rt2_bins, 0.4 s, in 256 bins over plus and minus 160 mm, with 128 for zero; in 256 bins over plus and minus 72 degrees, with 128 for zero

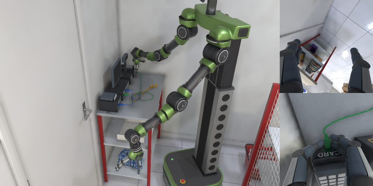R 341 -790 916, 3 8 -100, 43 90 9, 15, tips 0 -15 143, 12 18 147, -12 18 147. L 689 441 884, 45 16 -88, -89 4 -45, 126, tips 0 75 145, 12 -74 147, -12 -74 147. Base. Camera 882 1520 2116, -20 -83 -53, -97 24 0

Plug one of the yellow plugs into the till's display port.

0 126 129 136 128 128 128 214 128 125 130 128 130 128 128 129 128 128 128 128 128 128 128 0 128 128 128 128 128 128 128 128 128 128 128 128
